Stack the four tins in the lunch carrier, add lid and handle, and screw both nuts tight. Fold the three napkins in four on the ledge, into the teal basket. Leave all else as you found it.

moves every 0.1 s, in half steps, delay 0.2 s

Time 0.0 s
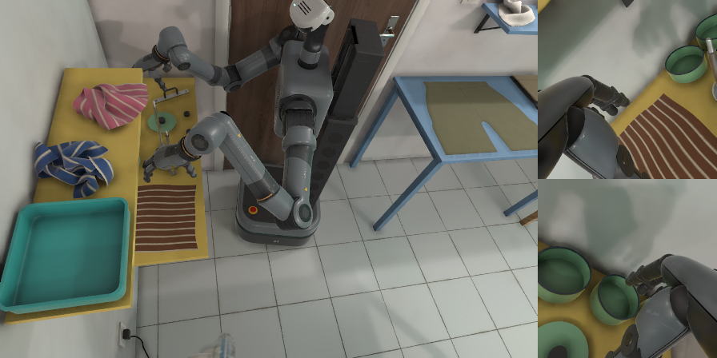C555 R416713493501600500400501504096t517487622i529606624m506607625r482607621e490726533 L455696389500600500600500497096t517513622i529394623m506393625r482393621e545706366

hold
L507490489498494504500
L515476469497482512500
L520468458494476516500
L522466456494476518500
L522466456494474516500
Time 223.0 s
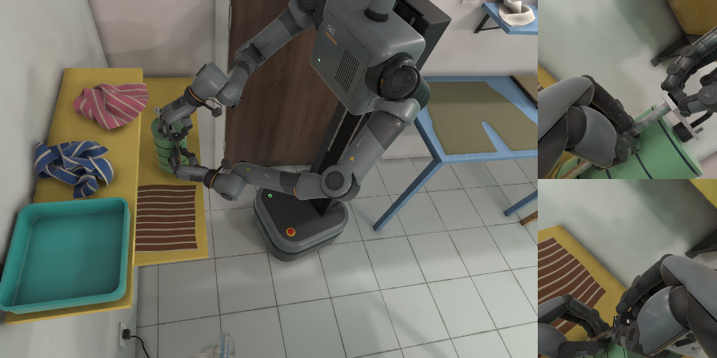C555 R454695422496600498405495468015t516529623i525559625m506562625r486543556e507680511 L453716424453499588588501547000t517459622i524448624m506448623r487446620e572675376

R500498500500528500500t504525491i499487495m500486493
R502498500500528500500t504527490i499485494m500485493
R502498500500528500500
R502498500500528500500
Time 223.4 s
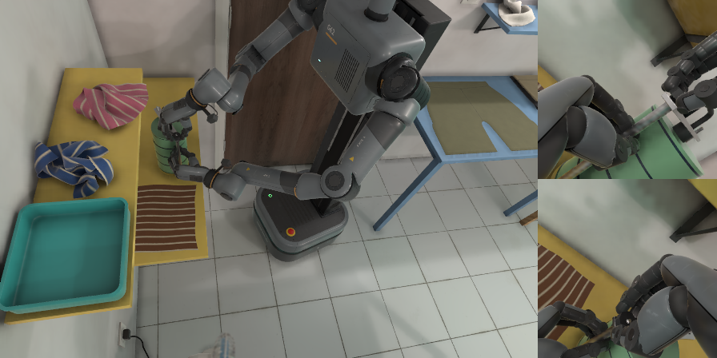C555 R453695422495600499400495491015t517529623i525559625m506562624r486543556e508680505 L453716424453499588588501547000t517459622i524448624m506448623r487446620e572675376

R502498500500528500500
R502498500500526500500
R502498500502516500500
hold
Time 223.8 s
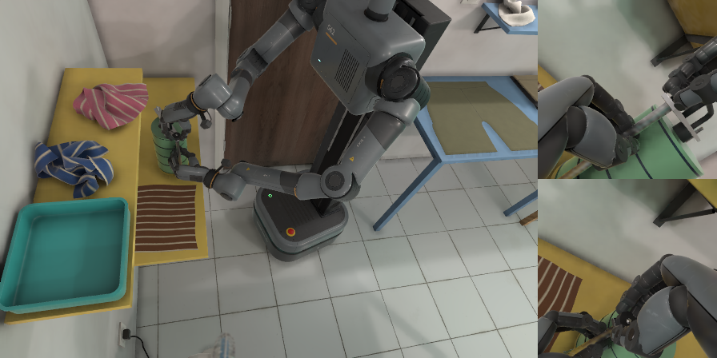C555 R453695422495600500401495509015t517529623i525559625m506562624r486543556e508680501 L453716424453499588588501547000t517459622i524448623m506448623r487446620e572675376

hold
Rt502521493i499489496m500488495
Rt501507499i500496499m500496499
Rt500499500i500501500m500501500
Rt500499500i500501500m500501500
R502498502t500499500i500501500m500501500 Lt505476489m500499502r500505497
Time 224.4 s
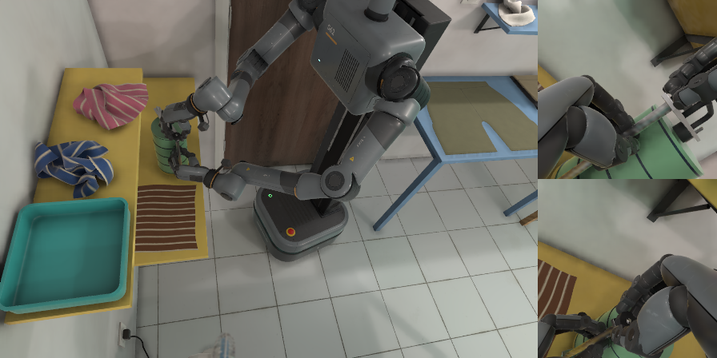C555 R453695422495600501401495514016t517528624i525560625m506562625r486543556e509679498 L453716424453499588588501547000t517459622i524448623m506448623r487446620e572675376

Rt500498499i500501499m500502499
Rt500495499i501506499m500505499r500499502
Rt500492500i501513499m500509499r500499505
Rt500495501m500507500r500499505
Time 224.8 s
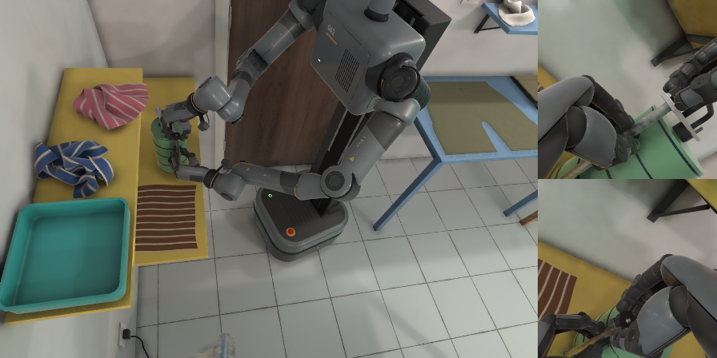C555 R453695422495600501401495514021t517526623i525562625m506565625r486543556e509679498 L453716424453499588588501547000t517459622i524448624m506449623r487446620e572675376

Ri501506501r500499505
Rr500499505
Rt500501500i500499500r500499504
Rr500499503
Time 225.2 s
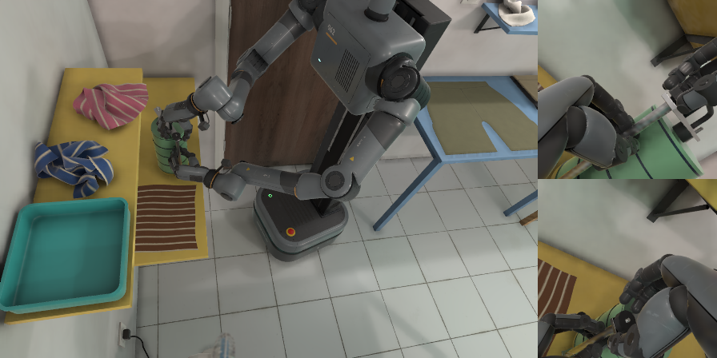C555 R453695422495600501401495514037t517520624i526574625m506573624r487542562e509679498 L453716424453499588588501547000t517459622i524448624m506449623r487446620e572675376

R500496500
R500494500500498500500
R502494500500484500500r500500501
R502498500500470500500
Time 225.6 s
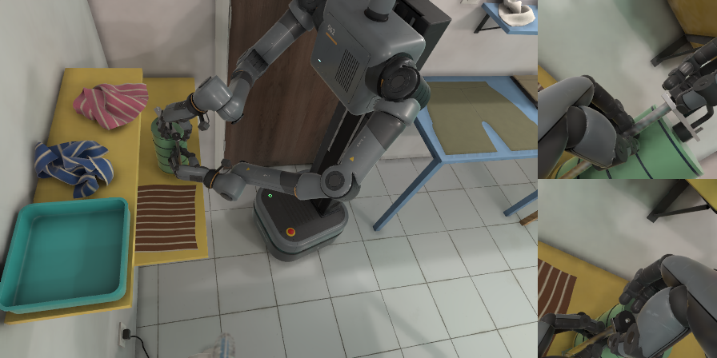C555 R453695422495600501401495514036t517521624i526573624m506573624r487540566e509679498 L453716424453499588588501547000t517459622i524448624m506449623r487446620e572675376

R502500502500464500500
R502500502500462500500
R502500500498460500500
R502500500498462500500e492498539
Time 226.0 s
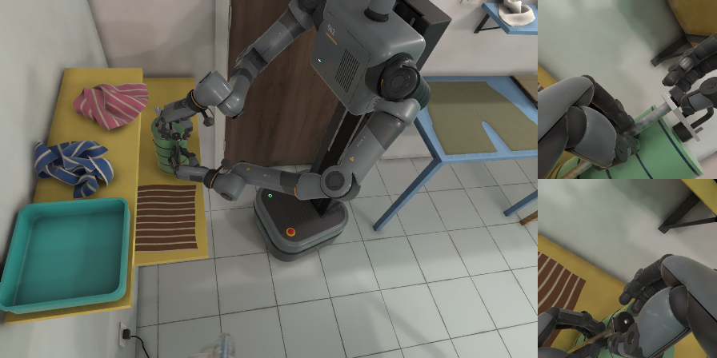C555 R454694422495600500400495492036t517521624i526573624m506573624r487540567e508680505 L453716424453499588588501547000t517459622i524448624m506449623r487446620e572675376

R502500502500462500500
R502500500500462500500
R500498500500462500500
R500498500500462500500
